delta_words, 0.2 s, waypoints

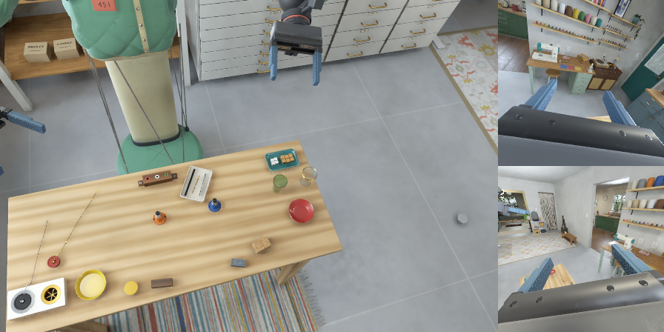R -387 624 353, 95 7 -30, -28 -24 -93, 110. L 160 595 550, -2 25 -97, -100 -8 0, 87. Camera 1292, 8 88 47, 100 -9 0

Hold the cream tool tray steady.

R left 1 up 1 away 1 tipaway 0 L left 20 down 43 near 26 tipaway 7 cw 1 tipleft 2 close 8
